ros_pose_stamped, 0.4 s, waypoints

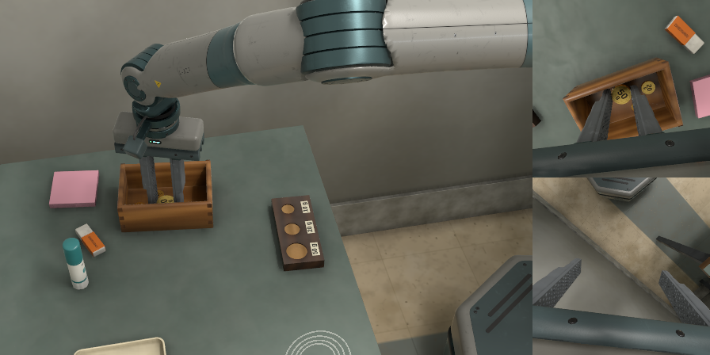R 515 87 219, 0 0 -100, 0 100 0, 128. L 550 690 39, 0 0 -100, 79 62 1, 31. Camera -227 1238 1057, 49 -49 -72, -70 -71 1
right_pose: {position: {x: 0.5154, y: 0.0866, z: 0.2187}, orientation: {x: 0.000, y: -1.000, z: 0.001, w: 0.001}}
right_gripper: {position: 0.1280}
left_pose: {position: {x: 0.5505, y: 0.6904, z: 0.0394}, orientation: {x: 0.437, y: 0.899, z: 0.003, w: 0.001}}
left_gripper: {position: 0.0308}

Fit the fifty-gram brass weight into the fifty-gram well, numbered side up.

right_pose: {position: {x: 0.5150, y: 0.0863, z: 0.2189}, orientation: {x: 0.000, y: -1.000, z: 0.001, w: 0.000}}
left_pose: {position: {x: 0.5031, y: 0.6678, z: 0.1088}, orientation: {x: 0.437, y: 0.899, z: -0.004, w: 0.008}}
left_gripper: {position: 0.0261}
